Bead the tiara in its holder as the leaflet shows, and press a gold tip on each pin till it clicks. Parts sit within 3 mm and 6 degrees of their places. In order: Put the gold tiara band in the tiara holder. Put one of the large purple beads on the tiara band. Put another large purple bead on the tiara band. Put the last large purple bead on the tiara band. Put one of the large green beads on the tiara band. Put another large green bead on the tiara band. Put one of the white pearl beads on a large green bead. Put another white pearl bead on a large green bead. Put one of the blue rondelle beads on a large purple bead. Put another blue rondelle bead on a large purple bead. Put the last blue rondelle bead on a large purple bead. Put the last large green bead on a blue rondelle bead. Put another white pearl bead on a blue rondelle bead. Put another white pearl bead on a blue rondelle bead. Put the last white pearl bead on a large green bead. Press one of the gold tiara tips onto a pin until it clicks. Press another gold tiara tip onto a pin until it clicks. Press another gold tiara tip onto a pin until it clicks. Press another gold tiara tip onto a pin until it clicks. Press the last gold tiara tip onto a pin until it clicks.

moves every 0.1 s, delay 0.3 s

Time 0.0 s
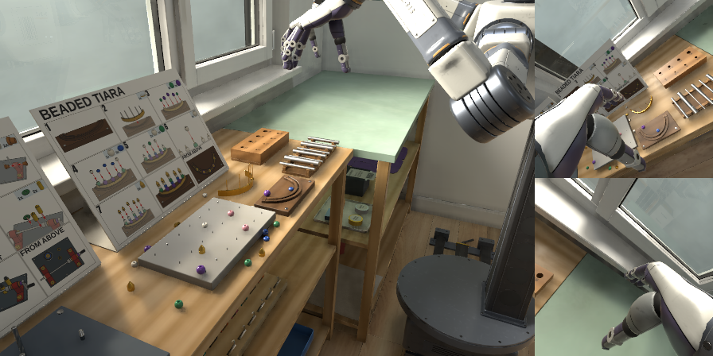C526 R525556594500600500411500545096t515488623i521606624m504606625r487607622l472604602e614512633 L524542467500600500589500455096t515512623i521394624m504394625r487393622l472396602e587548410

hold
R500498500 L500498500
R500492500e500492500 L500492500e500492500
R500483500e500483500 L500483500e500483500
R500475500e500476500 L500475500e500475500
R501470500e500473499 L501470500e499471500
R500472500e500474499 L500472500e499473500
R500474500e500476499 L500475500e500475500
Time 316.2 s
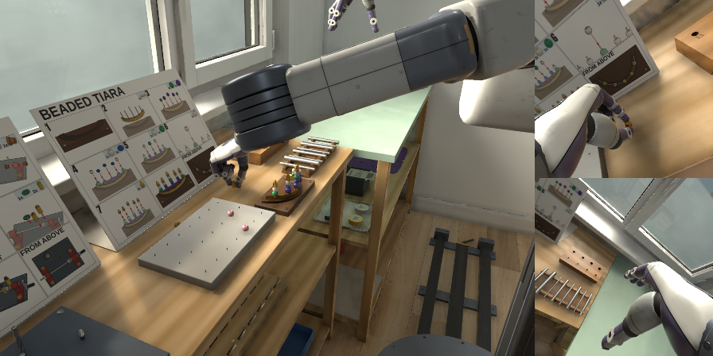C526 R555531537500600500411500545096t515488623i521606624m504606625r487607622l472604602e648503566 L477610473504599509589500455001t515464624i516441626m507457571r490460563l479460557e497536377

L544479498500510500500
L551478497500511499500e499492495
L555478497500511499500e498491498
L553480497500511499500
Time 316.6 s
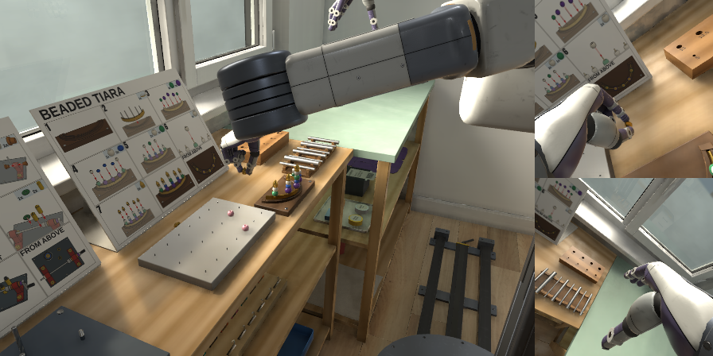C526 R555531537500600500411500545096t515488623i521606624m504606625r487607622l472604602e648503566 L488601473505599509586501449000t515464624i516441626m507457571r490460563l479460557e496533374

L545488498499509500500
L534496499499507500500
L522507499
L512513499500502499500
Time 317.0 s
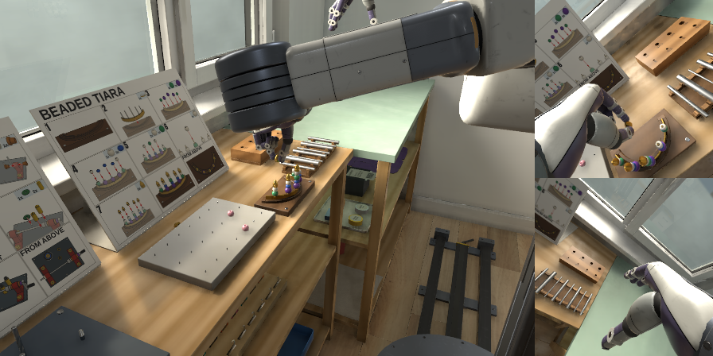C526 R555531537500600500411500545096t515488623i521606624m504606625r487607622l472604602e648503566 L506594472506599509579501439000t515464624i516441626m507457571r490460563l479460557e496531374

L505512500
hold
hold
hold
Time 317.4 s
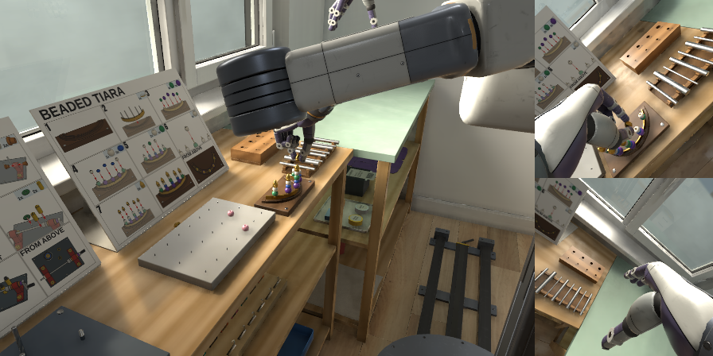C526 R555531537500600500411500545096t515488623i521606624m504606625r487607622l472604602e648503566 L516595471507600507575500434000t515464624i516441626m507457571r490460563l479460557e496534376

L499503499t501495499i501505499m500500498r500499499l500500499
L499506499
L500508499r500499498
L500506500m500500499l500500499e500500501
L500505500
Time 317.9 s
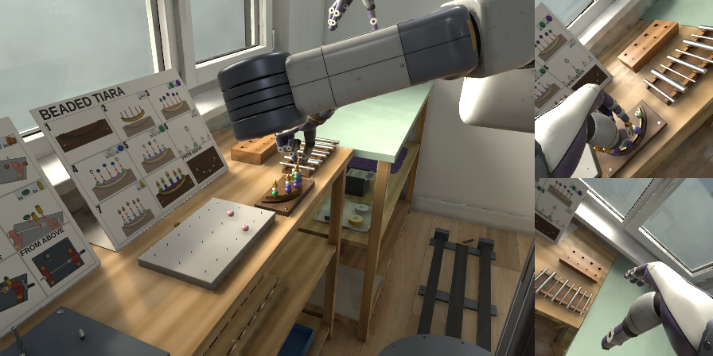C526 R555531537500600500411500545096t515488623i521606624m504606625r487607622l472604602e648503566 L516597471507599508575500433000t515464625i516441626m507457570r490459562l479460556e496535375

L499505500
L500506500
L500505500
L500504500
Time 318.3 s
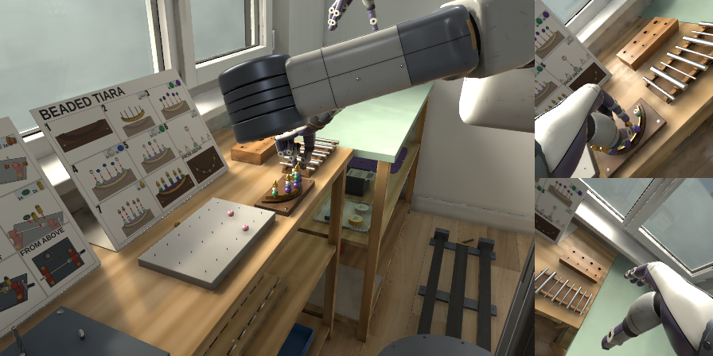C526 R555531537500600500411500545096t515488623i521606624m504606625r487607622l472604602e648503566 L516599471507599508575500433000t515464625i516441626m507456569r490459561l478460555e497536376

hold
L500500500
L500497500
hold
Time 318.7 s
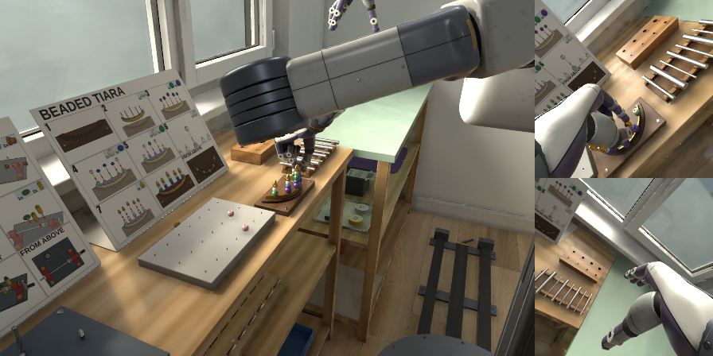C526 R555531537500600500411500545096t515488623i521606624m504606625r487607622l472604602e648503566 L516601471507599508575500433000t515464625i516441626m507456569r490459561l478460555e497536376

hold
hold
L500500500
L500501500t500496499i500503499
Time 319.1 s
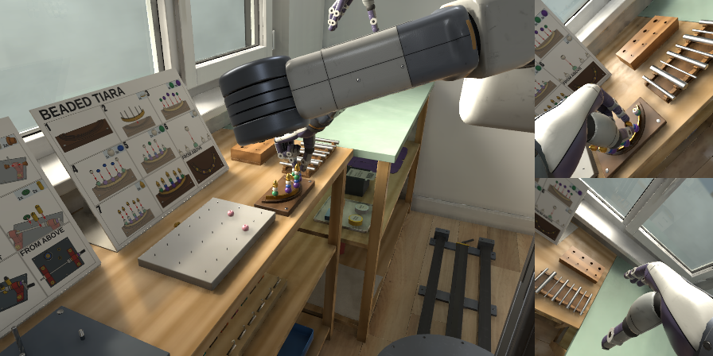C526 R555531537500600500411500545096t515488623i521606624m504606625r487607622l472604602e648503566 L516600471507599508575500433000t515464625i516441626m507456569r490459561l478460555e497536376

Lt500499500i500501500
Lt500501500i500499500
Lt500503500i500497500
Lt500505500i499495500
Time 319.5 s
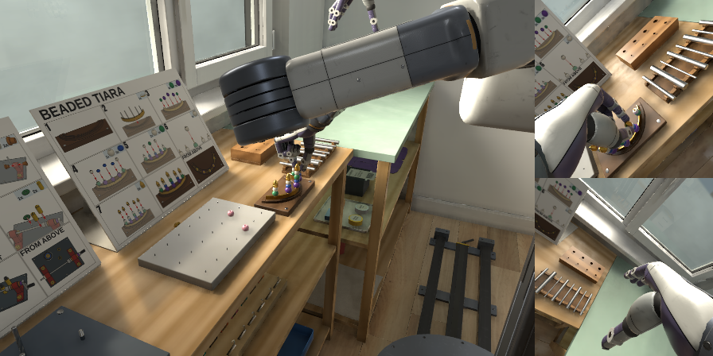C526 R555531537500600500411500545096t515488623i521606624m504606625r487607622l472604602e648503566 L516600471507599508575500433001t515464625i516441626m507456569r490459561l478460555e497536376

Lt500506499i499495499m500500502r500500502l500500502
Lt500504500i499497500m500501503r500501503l501501503
Lm500501503r500502503
Lm500500502r500501503l500500502
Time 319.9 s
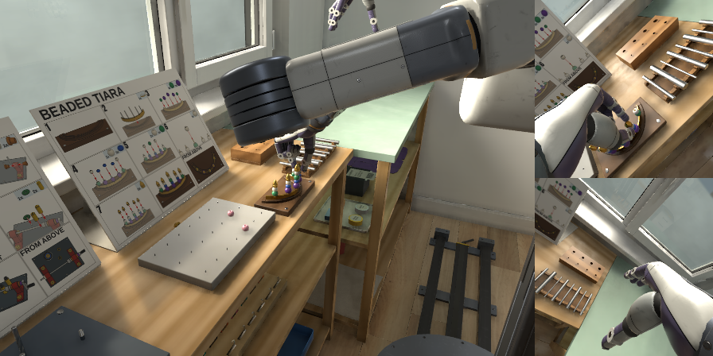C526 R555531537500600500411500545096t515488623i521606624m504606625r487607622l472604602e648503566 L516600471507599508575500433006t515468625i515437626m507456569r490459561l478460555e497536376

Li500501500m500500502l500500502
hold
Lm499499502
hold
hold
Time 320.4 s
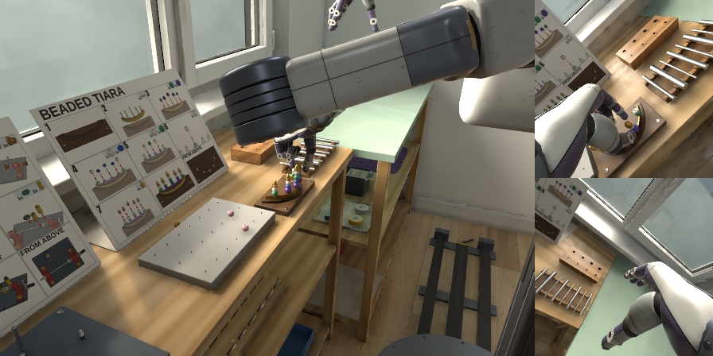C526 R555531537500600500411500545096t515488623i521606624m504606625r487607622l472604602e648503566 L516600471507599508575500433010t515471625i515435626m507457573r491460565l479461559e497536376

L500493500
L499486500
L494476497
L489473493500501500500e496478487
L483480490500507500500
L480492489500513501500
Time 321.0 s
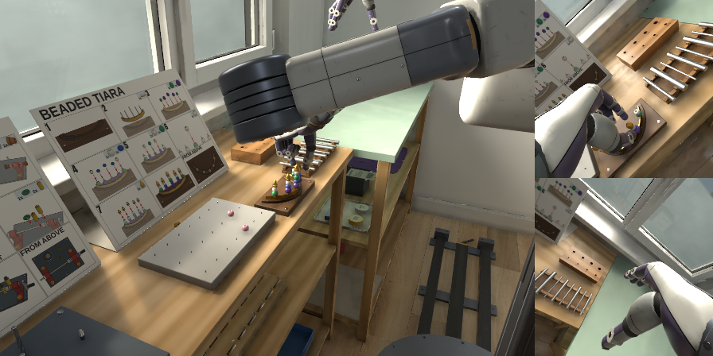C526 R555531537500600500411500545096t515488623i521606624m504606625r487607622l472604602e648503566 L516597471507599508575500433010t515471625i515436626m506456574r490460565l479461560e496534375

L476501487500517501500
L473504485500518501500
L469506483500519500500
L467507481500519500500
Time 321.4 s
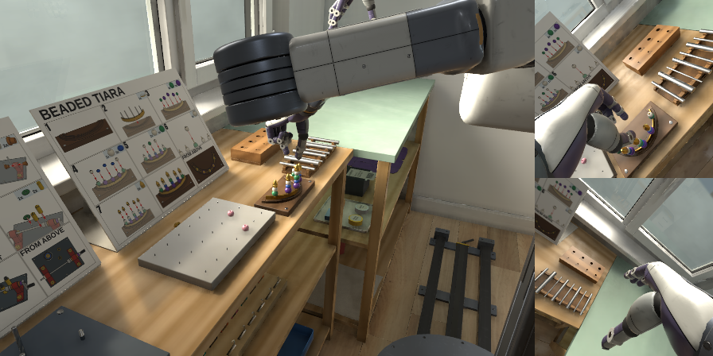C526 R555531537500600500411500545096t515488623i521606624m504606625r487607622l472604602e648503566 L510591468507599507569500427010t515471625i515436626m506456574r490460565l479461560e496528369

L466507481500519500500
L466507481500519501500
L465507481500519501500
L465507481500519501500
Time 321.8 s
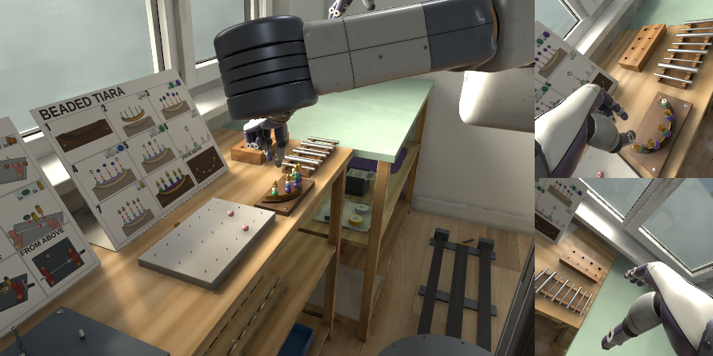C526 R555531537500600500411500545096t515488623i521606624m504606625r487607622l472604602e648503566 L498593461508600504546500411010t515471625i515436626m506456574r490460565l479461560e498521356

L466507481500519501500
L466507481500519501500
L467507481500519500500
L467507481500519500500
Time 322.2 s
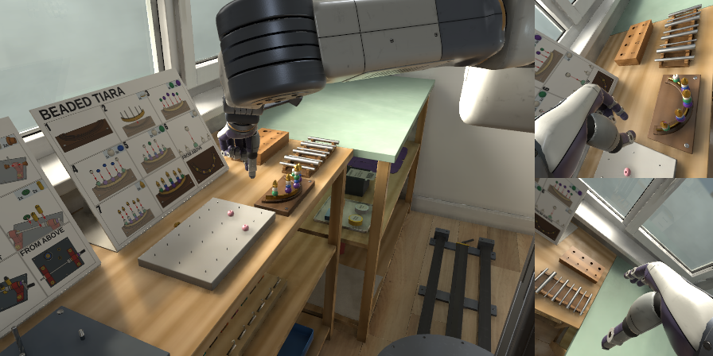C526 R555531537500600500411500545096t515488623i521606624m504606625r487607622l472604602e648503566 L486595454508600502526500403010t515471625i515436626m506456574r490460565l479461560e499517354

L467507482500520500500
L466508482500520501500
L467508482500520501500e495512520
L468507481500519501500e494509523
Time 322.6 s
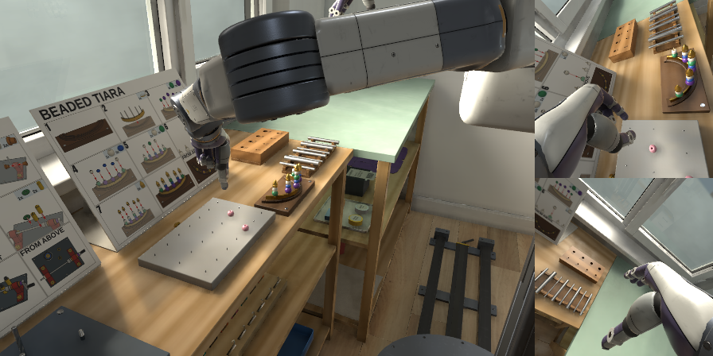C526 R555531537500600500411500545096t515488623i521606624m504606625r487607622l472604602e648503566 L473598447508600500501500400010t515471625i515436626m506456574r490460565l479461560e499523353

L473506485500519501500
L478507488500518501500
L481512490499514501500
L481516489499508501500
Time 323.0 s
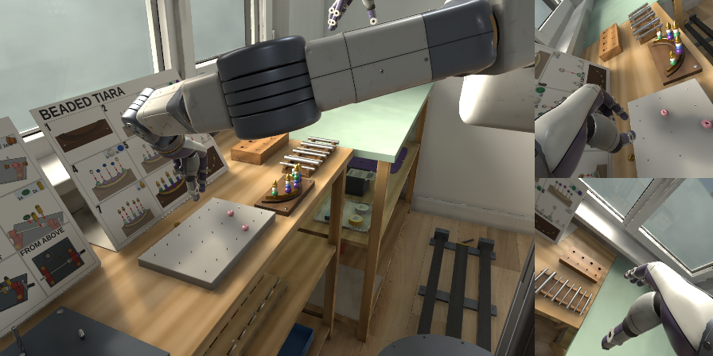C526 R555531537500600500411500545096t515488623i521606624m504606625r487607622l472604602e648503566 L458601439507600498473501404010t515471625i515436626m506456574r490460565l479461560e497529362

L486518492499504500500
L492517495
L498511499
hold
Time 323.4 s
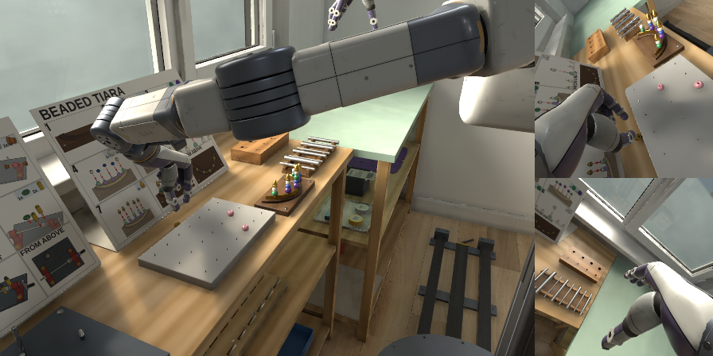C526 R555531537500600500411500545096t515488623i521606624m504606625r487607622l472604602e648503566 L451606435506600497457500410010t515471625i515436626m506456574r490460565l479461560e496534372

L500501500
hold
hold
L500505500
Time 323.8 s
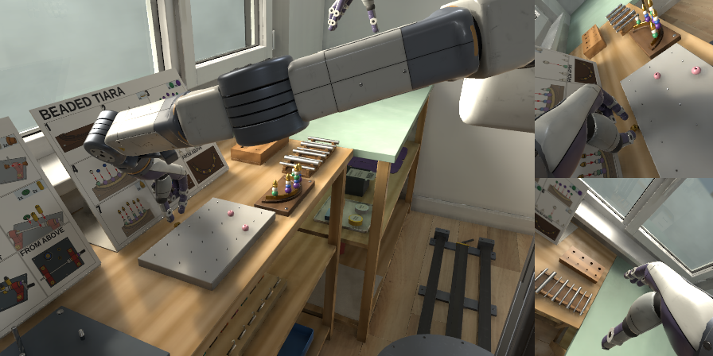C526 R555531537500600500411500545096t515488623i521606624m504606625r487607622l472604602e648503566 L450609434507600497456500410010t515471625i515436626m506456574r490460565l479461560e497535374

L500509500
L500512500
L499512500
L500511500
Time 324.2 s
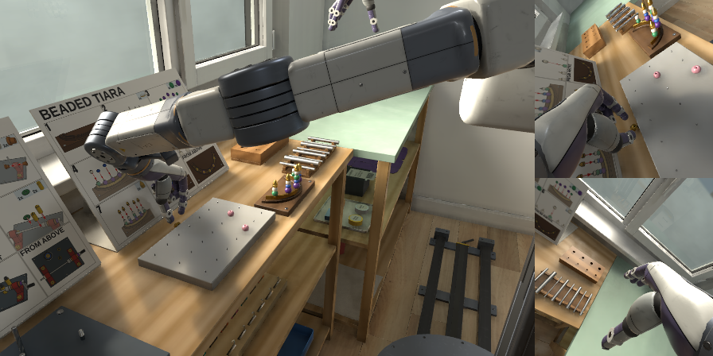C526 R555531537500600500411500545096t515488623i521606624m504606625r487607622l472604602e648503566 L450611434507600496456500410010t515471625i515436626m506456574r490460565l479461560e497536375

L500510500
L500506500
hold
hold
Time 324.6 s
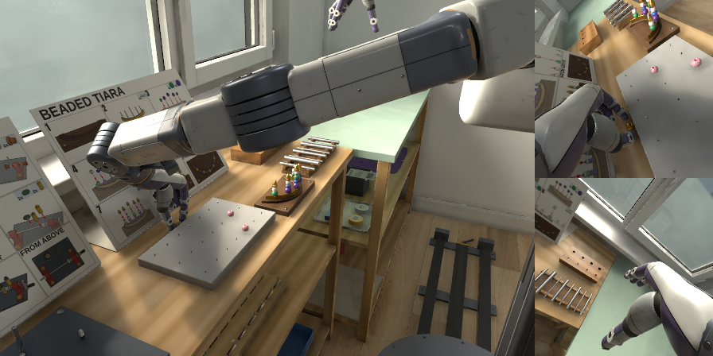C526 R555531537500600500411500545096t515488623i521606624m504606625r487607622l472604602e648503566 L450615434507600496456500410010t515471625i515436626m506456574r490460565l479461560e497539377

Lt500493500i501506500
hold
Lt500493499i501507499
Lt500496499i500506499
Lt500496498i500506498m500500498r500500499l500500498
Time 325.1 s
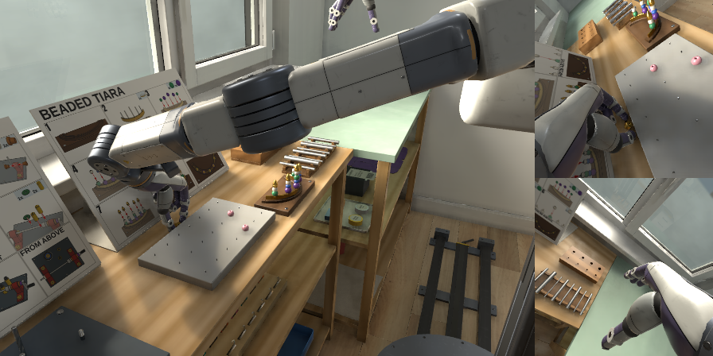C526 R555531537500600500411500545096t515488623i521606624m504606625r487607622l472604602e648503566 L450615434506600497456500410009t515470625i515437626m506456574r490460565l479461560e497539378

Lt500496499m500500497r500499498
Ll500500497
Lm500500497r499499498
hold
